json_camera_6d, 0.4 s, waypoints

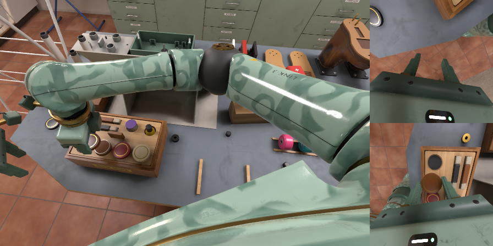R -255 46 471, -20 52 83, -10 -85 51, 50. L -442 108 475, 1 53 85, 51 73 -46, 53. Base. Head -20 59. Camera 571, 0 -52 -86
{"right": {"position": [-0.255, 0.046, 0.471], "rotation": [-0.975, -0.017, -0.222, -0.102, -0.852, 0.514], "gripper": 0.050}, "left": {"position": [-0.442, 0.108, 0.475], "rotation": [0.863, -0.432, 0.263, 0.506, 0.731, -0.458], "gripper": 0.053}, "base": [0.000, 0.000, 0.000], "head": [-0.351, 1.029]}

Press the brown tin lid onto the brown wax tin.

{"right": {"position": [-0.254, 0.048, 0.476], "rotation": [-0.975, -0.020, -0.223, -0.099, -0.853, 0.513], "gripper": 0.039}, "left": {"position": [-0.441, 0.108, 0.475], "rotation": [0.863, -0.432, 0.263, 0.506, 0.731, -0.458], "gripper": 0.053}, "base": [0.000, 0.000, 0.000], "head": [-0.349, 1.029]}
